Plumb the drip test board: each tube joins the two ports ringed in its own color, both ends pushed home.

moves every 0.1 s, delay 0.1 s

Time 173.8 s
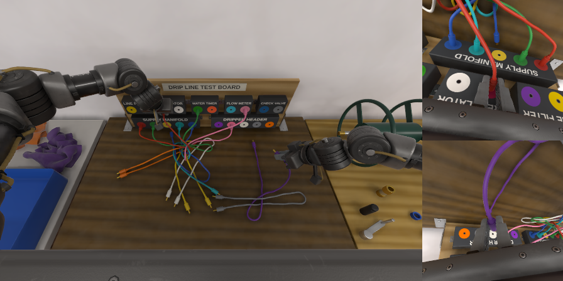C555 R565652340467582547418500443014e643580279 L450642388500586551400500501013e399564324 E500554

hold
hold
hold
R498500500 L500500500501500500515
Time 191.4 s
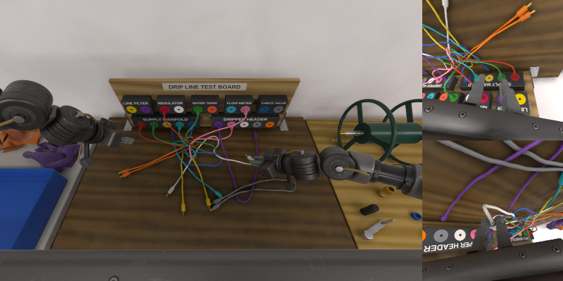C555 R542659340452572551427500431014e634594282 L427629344522587545410501544028e356557290 E500554

R511504527500522500500
R506504530500521500500e483510513
R499504534500521499500e476512519
R494505537501521499500e470514523
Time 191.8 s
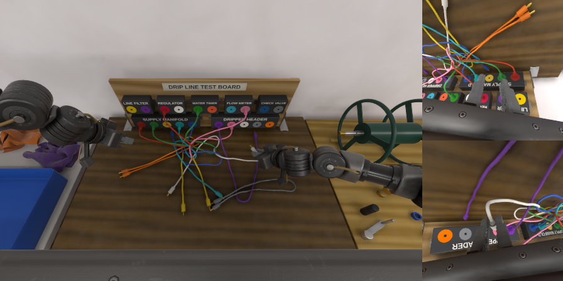C555 R546661351468571562411499455014e631598283 L427629344522587545410500544028e355557290 E500554

R491505535501520499500
R491505531500517500500
R491504528500515500500
R492504526500513500500
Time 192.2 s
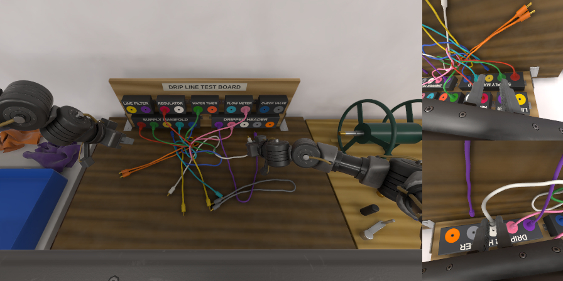C555 R543663364485571568402500478014e619603291 L427629344522587545410501544028e356557290 E500554

R493504526500512499500
R494504526500511500500
R495504526500509500500
R497504524501507500500e480501512
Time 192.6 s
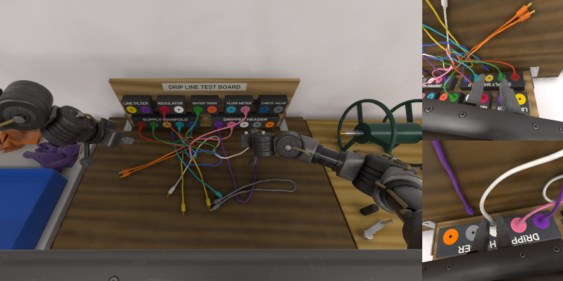C555 R540665375496572570400500495014e606608298 L427629344522587545410500544028e356557290 E500554

R499503519501505500500e485498511
R500502514500504500500
R500501507
R500500503
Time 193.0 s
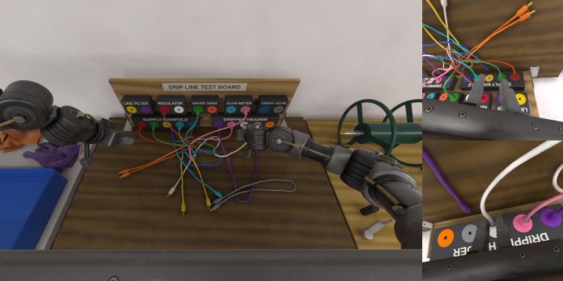C555 R540666381500572570400500501014e601608301 L427629344522587545410500544028e355557290 E500554

hold
hold
R500500502
R500500505501500500500
R500500507
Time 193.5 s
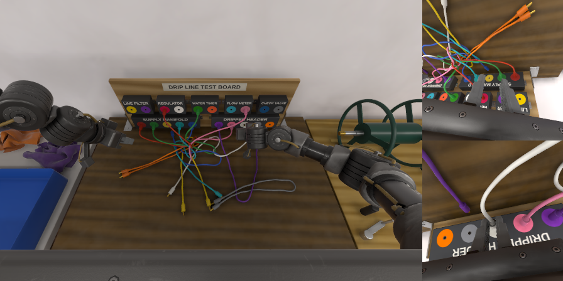C555 R540666382500571570400500501014e601608301 L427629344522587545410501544028e355557290 E500554

R500500508
R500500509
R500499511
R500499510
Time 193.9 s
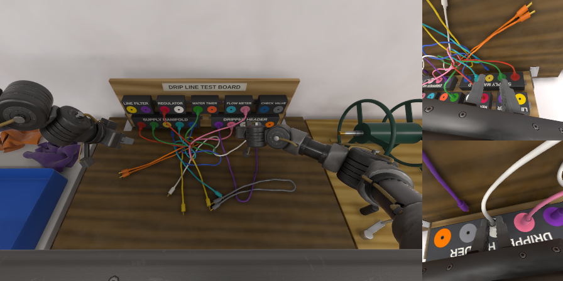C555 R540666385500571570400500501014e600608303 L427629345522587545410500544028e355557290 E500554

hold
hold
hold
hold
R500500507504500500500
